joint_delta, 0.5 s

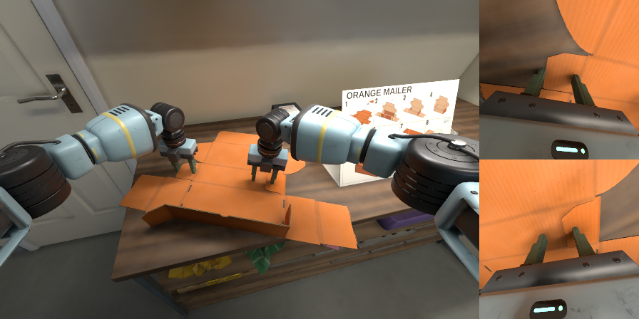R joints 112 11 -99 62 92 -77 60, 603 -60 843, 0 4 -100, -16 -99 -4, 51. L joints 106 24 -88 56 85 -81 23, 646 211 834, 0 -5 -100, -16 -99 5, 51. Torso joints 409. Base. Camera 192 4 1320, 72 2 -69, 4 -100 0

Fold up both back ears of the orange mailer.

R492501501496500512493499 L517497513513510476512499 B500500500
